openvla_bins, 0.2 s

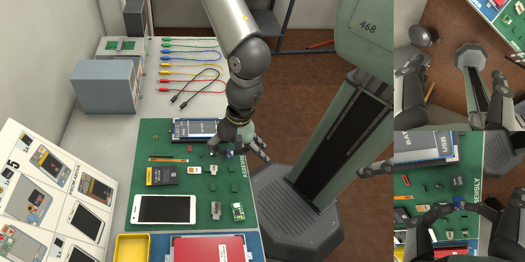R 92 64 711, -3 64 77, 100 1 3, 17, tips 0 -18 129, 23 99 133, 0 16 131, -23 99 133. L 332 118 398, -3 64 77, -57 -64 52, 126, tips 0 76 145, 23 -74 147, 0 -74 147, -23 -74 147. Base. Camera 625, 3 -65 -76

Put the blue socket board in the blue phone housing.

122 99 152 128 125 125 26 128 128 128 128 128 128 128 128 128 128 128 128 128 128 128 128 128 128 255 128 128 128 128 128 128 128 128 128 128 128 128 128 128 128
